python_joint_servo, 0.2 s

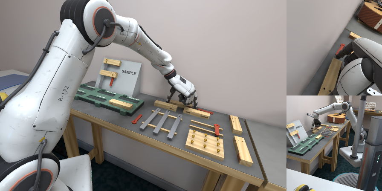R joints -35 29 85 -59 60 88, 707 314 24, 16 18 -97, 75 -66 0, 98, tips 21 -15 175, 21 148 176, 9 62 105, -14 57 93, -30 55 85. Torso joints 388. Base. Camera 216 -267 392, 35 84 -42, 93 -36 6
arm.servo_j([-0.604, 0.511, 1.485, -1.038, 1.052, 1.537])
arm.gripper.move(0.098)
arm.move_thumb(0.021, -0.015, 0.175)
arm.move_index(0.021, 0.148, 0.176)
arm.move_middle(0.009, 0.062, 0.105)
arm.move_ring(-0.014, 0.057, 0.093)
arm.move_little(-0.030, 0.055, 0.085)
torso.move(0.388)
base.move(0.000, 0.000, 0.000)

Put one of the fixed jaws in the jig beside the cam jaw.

arm.servo_j([-0.604, 0.512, 1.484, -1.038, 1.051, 1.537])
arm.gripper.move(0.092)
arm.move_thumb(0.021, -0.008, 0.176)
arm.move_index(0.021, 0.139, 0.178)
arm.move_middle(0.009, 0.062, 0.106)
arm.move_ring(-0.014, 0.057, 0.094)
